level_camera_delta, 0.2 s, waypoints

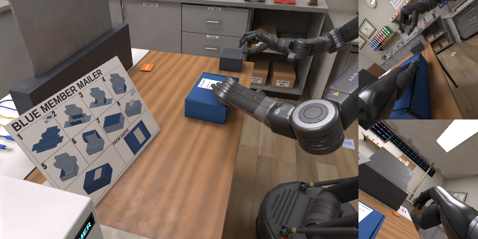R 266 444 1105, -79 54 28, -51 -84 18, 16, tips 15 31 124, 24 62 125, 7 62 125, -10 40 66, -21 40 59. L 178 592 888, 2 96 28, -8 28 -96, 28, tips 55 -104 74, 27 -142 99, 4 -151 106, -18 -145 98, -40 -122 85. Base. Camera 637, 0 59 81, 100 0 0

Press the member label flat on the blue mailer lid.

R500500500501500501499t500500500i500499500m500500500r500500500l500500500 L494473484499500500501t500500500i500499498m500498496r500500500l500500500 B500500500
